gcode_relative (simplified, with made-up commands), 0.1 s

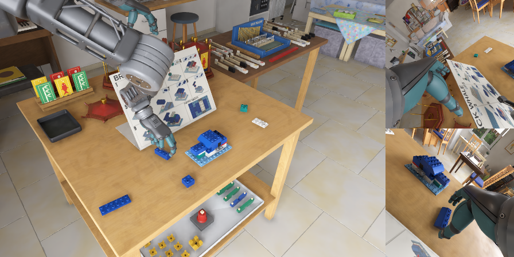R 367 -269 41, 0 0 -100, 22 -98 0, 80, tips 15 -1 125, 23 94 125, 6 94 125, -10 40 66. L 457 -51 379, 0 0 -100, -100 0 0, 96, tips 15 12 123, 21 -106 124, 4 -106 125, -13 -107 122. Base. Camera -53 -931 747, 51 59 -62, 76 -65 0

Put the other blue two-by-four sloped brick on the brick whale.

T1 G91 G1 X-0.6 Y-0.8 Z-7.0 A0.0 B0.0 C0.0 S76.5
T1 M100 (thumb) -0.1 3.2 -0.2
T1 M100 (index) 0.1 -3.7 0.1
T1 M100 (middle) 0.0 -2.9 0.0
